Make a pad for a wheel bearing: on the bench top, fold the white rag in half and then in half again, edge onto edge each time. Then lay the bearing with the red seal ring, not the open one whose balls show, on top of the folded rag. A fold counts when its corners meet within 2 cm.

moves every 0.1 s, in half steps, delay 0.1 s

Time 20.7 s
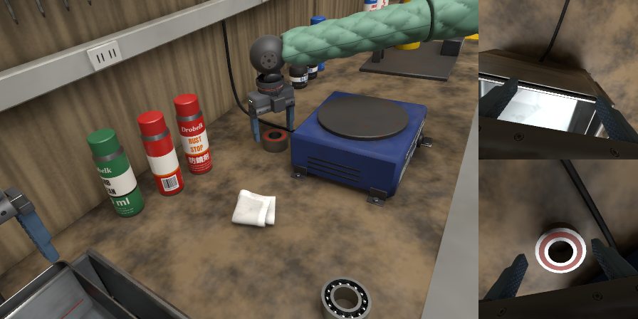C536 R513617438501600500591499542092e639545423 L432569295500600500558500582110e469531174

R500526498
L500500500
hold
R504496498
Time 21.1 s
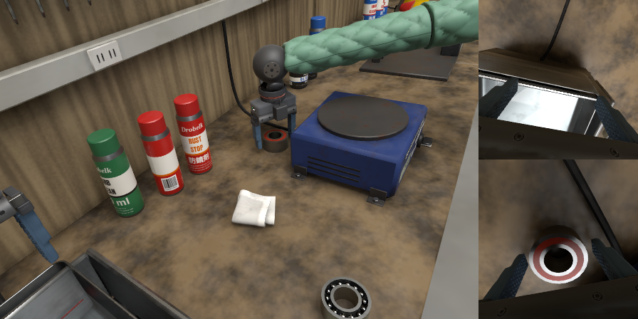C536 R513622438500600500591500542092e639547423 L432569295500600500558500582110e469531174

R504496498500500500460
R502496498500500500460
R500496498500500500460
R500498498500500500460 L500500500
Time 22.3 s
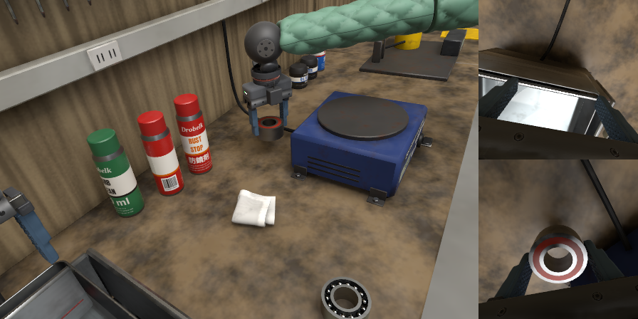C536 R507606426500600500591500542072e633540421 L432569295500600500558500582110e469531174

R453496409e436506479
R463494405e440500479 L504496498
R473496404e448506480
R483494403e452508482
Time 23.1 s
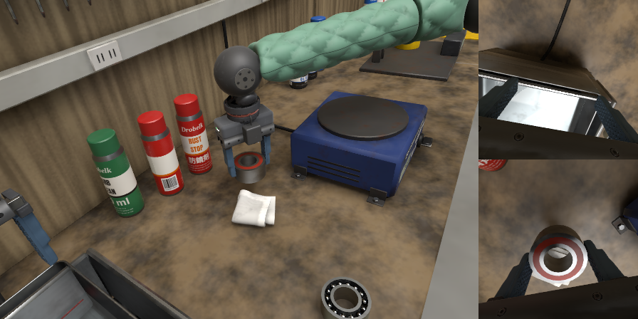C536 R495607385500600500591500542072e618539415 L432569295500600500558500582110e469531174

R502494450e473506488
R504496474e481508491
R503494492e485506493
hold
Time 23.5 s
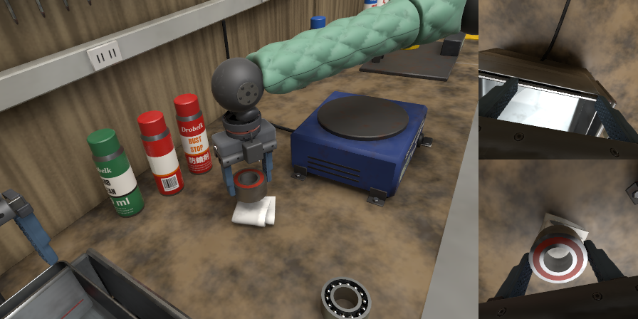C536 R495608376500600500591500542072e616538414 L432569295500600500558500582110e469531174

hold
R504510496
R507530491
R507538491
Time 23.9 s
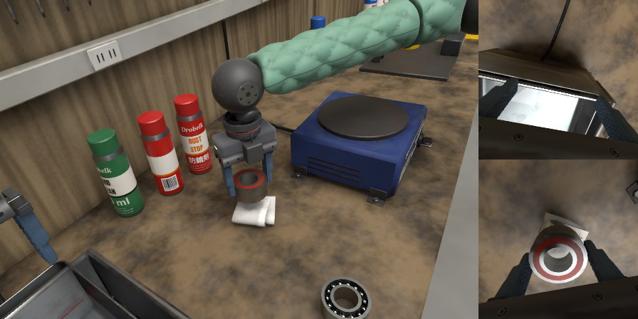C536 R495610375500600500591500542072e616540414 L432569295500600500558500582110e469532174

R504532498
R502524500 L504496500
R502520500500500502520
R504510500
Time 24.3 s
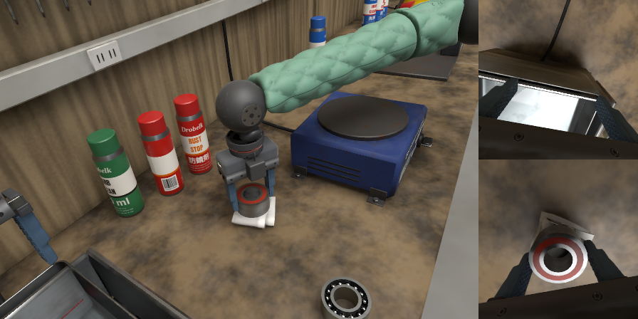C536 R496618375500600500591500542072e615544414 L432569295500600500558500582110e469532174

R504502500500500500500
hold
hold
hold
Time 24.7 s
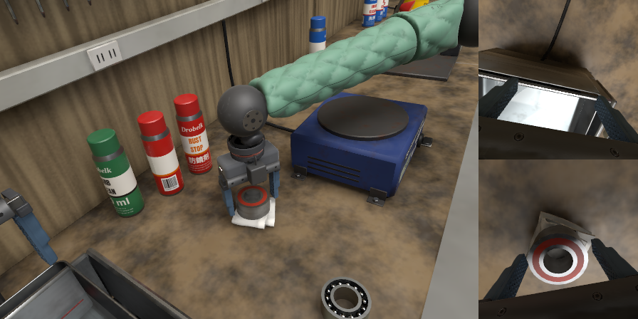C536 R496619374500600500591500542092e615544414 L432569295500600500558500582110e469532174

hold
hold
R504468502e490488495
R506438500500500500503
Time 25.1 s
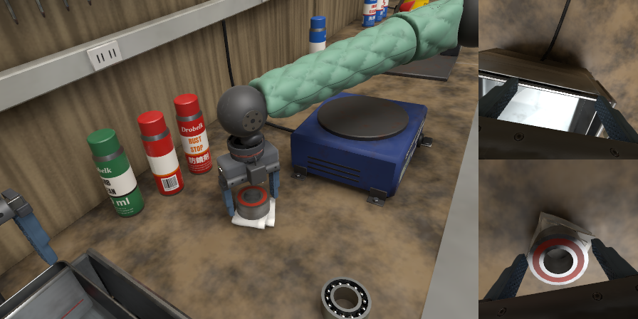C536 R496618374500600500591500542092e616543414 L432569295500600500558500582110e469532174

R521418490
R539412481500500500507
R556418474e527470510
R566428471e533472512 L504496502
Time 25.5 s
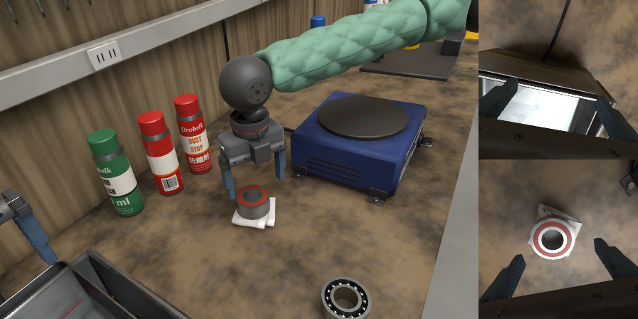C536 R501601372500600500591500542099e622535417 L432569295500600500558500582110e469531174

R556448474e525482508
R543464481e516490505
R521478490
hold
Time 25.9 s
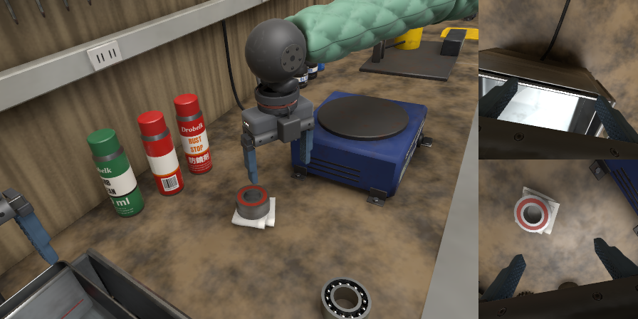C536 R511591367500600501591500542099e628530418 L432569295500600500558500582110e468531174

L502496500
hold
hold
hold
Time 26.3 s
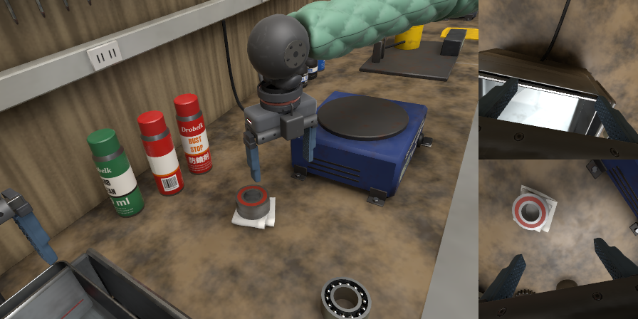C536 R511591367500600500591500542099e628530418 L432569295500600500558500582110e468531174

L504496500
hold
hold
hold
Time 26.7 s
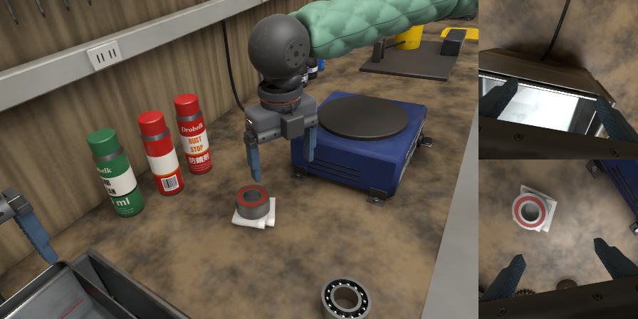C536 R512591367500600500591500542099e628530418 L432569295500600500558500582110e468531174

hold
hold
hold
hold
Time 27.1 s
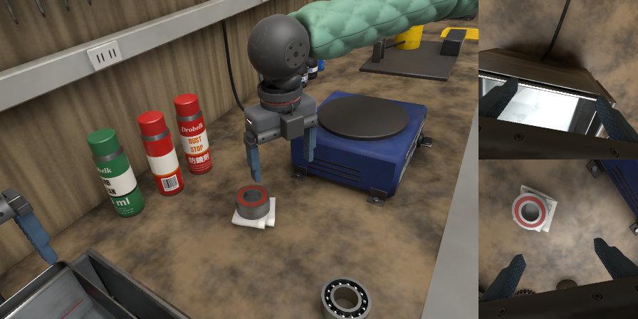C536 R512591367500600500591500542099e628530418 L432569295500600500558500582110e468531174

done
